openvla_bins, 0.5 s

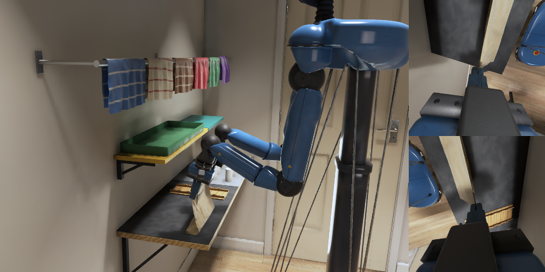R 17 186 1653, -29 91 28, -92 -35 18, 2. L -43 234 1437, -30 91 29, 92 35 -18, 2. Base. Camera 1468, 2 -98 -22

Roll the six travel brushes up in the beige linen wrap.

126 128 129 128 128 128 5 126 127 129 128 128 128 10 128 128 128
